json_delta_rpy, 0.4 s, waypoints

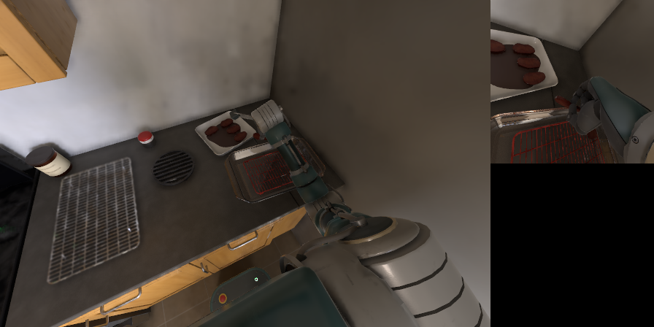R 545 -311 1023, 2 -1 -100, 79 -61 2, 0, tips 18 42 105, 19 56 107, 7 45 63, -10 43 56, -22 42 51. Base. Head -25 55. Camera 119 -35 1552, 52 -24 -82, -42 -91 0

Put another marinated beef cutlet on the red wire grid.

{"arm": {"position": {"x": -54.4, "y": -57.5, "z": -32.4}, "rotation": {"roll": 0.2, "pitch": 0.7, "yaw": -11.6}, "thumb": {"thumb_x": 0.2, "thumb_y": 3.7, "thumb_z": -1.8}, "index": {"index_x": 0.9, "index_y": -4.6, "index_z": -2.4}, "middle": {"middle_x": 0.0, "middle_y": -0.8, "middle_z": 0.6}, "ring": {"ring_x": -0.1, "ring_y": -0.1, "ring_z": -0.1}, "little": {"little_x": 0.6, "little_y": -0.6, "little_z": -0.3}}, "base": {"forward": -0.2, "left": 0.2, "turn_left": 0.0}, "head": {"pan": 0.1, "tilt": 0.0}}
